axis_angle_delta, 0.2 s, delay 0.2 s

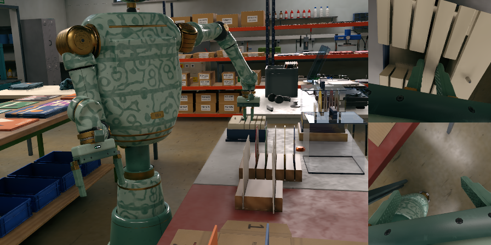R 374 -376 132, 30 0 -96, 0 -100 0, 110. L -3 694 87, -1 0 -100, -82 -57 1, 22. Base. Camera 1324 -907 524, -74 65 -21, 67 75 -4

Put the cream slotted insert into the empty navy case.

right position: 0.0 0.0 0.0
left position: -0.2 0.0 -0.9; rotation: -0.21 -0.98 0.00 0.7; gripper: 0.0
base: 0.0 0.0 0.0
